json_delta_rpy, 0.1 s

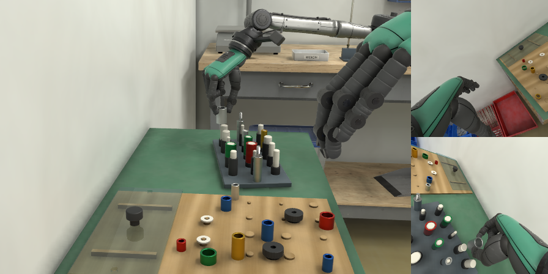R 576 -395 940, 0 -1 -100, 85 52 0, 10, tips 15 30 124, 16 64 125, 6 45 63, -10 42 56, -22 42 51. L 440 295 1094, 0 1 -100, -100 1 0, 96, tips 15 12 123, 21 -106 124, 4 -106 125, -13 -107 122, -28 -104 102. Base. Camera 603 702 1227, 1 -95 -31, -100 -1 1

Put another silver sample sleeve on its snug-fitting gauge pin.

{"right": {"position": {"x": -1.9, "y": -12.5, "z": -3.1}, "grip": 0.00}}
